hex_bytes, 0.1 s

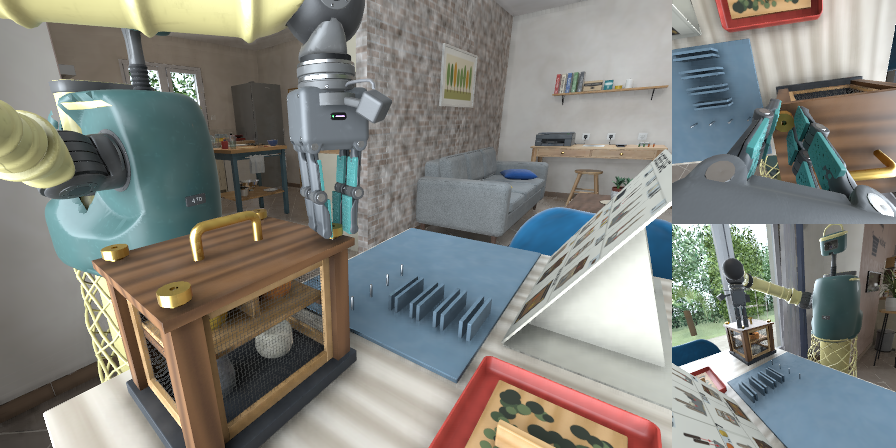R -8 108 383, 1 100 -1, -91 0 -42, 21. Base. Camera 328, -1 29 96, 100 3 0

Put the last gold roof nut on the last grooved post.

8008008007EB7EEA76E3B800800800
